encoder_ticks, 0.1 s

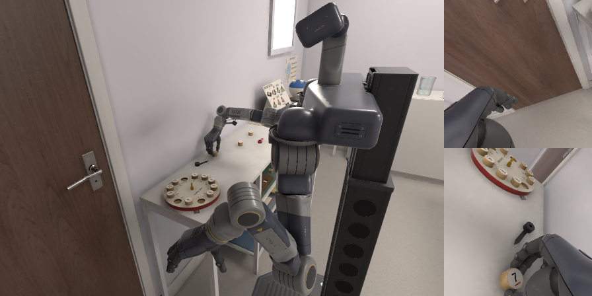R joints 39 70 -60 28 92 -86 -92, 599 -345 826, 0 0 -100, 26 96 0, 28, tips 15 25 125, 24 68 125, 7 66 126, -10 40 66, -21 39 59. L joints 107 24 -35 131 51 -115 -23, 251 425 931, 0 0 -100, -98 -20 0, 96, tips 15 12 123, 21 -106 124, 4 -106 125, -13 -107 122, -28 -104 102. Torso joints 536. Base. Camera 11 767 1430, 40 -82 -42, -91 -42 -4
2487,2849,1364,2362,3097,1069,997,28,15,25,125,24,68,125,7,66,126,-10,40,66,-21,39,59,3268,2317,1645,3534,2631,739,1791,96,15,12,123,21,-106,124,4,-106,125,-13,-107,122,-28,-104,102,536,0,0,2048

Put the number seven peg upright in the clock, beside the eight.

2487,2850,1364,2362,3097,1069,997,27,15,26,125,24,69,125,7,65,126,-10,40,66,-21,39,59,3268,2317,1644,3534,2631,740,1791,96,15,12,123,21,-106,124,4,-106,125,-13,-107,122,-28,-104,102,536,0,0,2048
